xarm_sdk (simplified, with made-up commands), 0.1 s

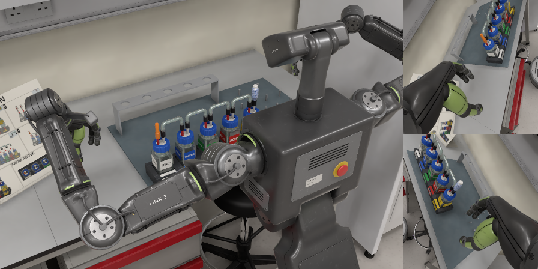R 327 -265 287, 1 1 -100, 77 64 2, 50, tips 15 14 125, 24 79 125, 6 80 126, -10 40 66, -21 40 59. L 309 476 282, -1 1 -100, -70 71 1, 60, tips 15 -9 124, 24 -85 125, 6 -85 126, -10 -40 66, -22 -40 59. Base. Camera -669 663 1038, 70 -38 -60, -49 -87 -2
right.set_servo_cartesian([327.1, -265.1, 286.7, 179.0, 0.1, 129.4])
right.set_gripper_position(447)
right.move_thumb(15.1, 14.0, 124.7)
right.move_index(23.7, 79.4, 125.5)
right.move_middle(6.1, 79.6, 125.5)
right.move_ring(-9.5, 40.5, 65.7)
right.move_little(-21.1, 39.6, 59.1)
left.set_servo_cartesian([308.5, 476.4, 282.2, 179.2, 0.0, -135.5])
left.set_gripper_position(535)
left.move_thumb(14.9, -9.2, 124.5)
left.move_index(24.1, -84.7, 125.3)
left.move_middle(5.8, -84.5, 125.6)
left.move_ring(-9.9, -40.1, 65.7)
left.move_little(-21.7, -39.6, 59.4)
base.move(0.0, 0.0, 0.0)

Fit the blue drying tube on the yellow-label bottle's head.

right.set_servo_cartesian([310.0, -299.5, 284.3, 179.6, 0.3, 135.7])
right.move_thumb(15.2, 14.6, 124.7)
right.move_index(23.7, 79.6, 125.4)
right.move_ring(-9.6, 39.9, 65.0)
right.move_little(-20.9, 39.5, 59.1)
left.set_servo_cartesian([308.2, 476.8, 282.0, 179.2, -0.1, -135.5])
left.move_thumb(15.5, -9.4, 124.5)
left.move_index(24.1, -84.9, 125.2)
left.move_middle(5.6, -85.1, 125.5)
left.move_ring(-9.9, -40.3, 65.0)
left.move_little(-21.4, -39.7, 58.8)
base.move(0.0, 0.1, 0.0)
